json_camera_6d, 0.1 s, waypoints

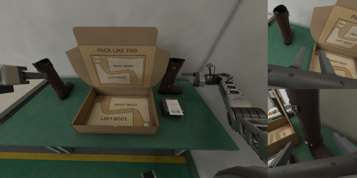R 336 -73 617, -86 -10 50, 45 -60 66, 106. L -347 -46 316, -3 -13 99, 100 -2 3, 37. Base. Head -12 42. Camera 526, 0 -74 -67
{"right": {"position": [0.336, -0.073, 0.617], "rotation": [-0.234, -0.794, -0.561, 0.453, -0.600, 0.660], "gripper": 0.106}, "left": {"position": [-0.347, -0.046, 0.316], "rotation": [-0.021, -0.991, -0.135, 0.999, -0.024, 0.026], "gripper": 0.037}, "base": [0.000, 0.000, 0.000], "head": [-0.209, 0.733]}

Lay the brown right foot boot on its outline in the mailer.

{"right": {"position": [0.336, -0.073, 0.616], "rotation": [-0.236, -0.795, -0.558, 0.454, -0.598, 0.660], "gripper": 0.106}, "left": {"position": [-0.347, -0.046, 0.317], "rotation": [-0.022, -0.991, -0.134, 0.999, -0.025, 0.026], "gripper": 0.037}, "base": [0.000, 0.000, 0.000], "head": [-0.205, 0.733]}
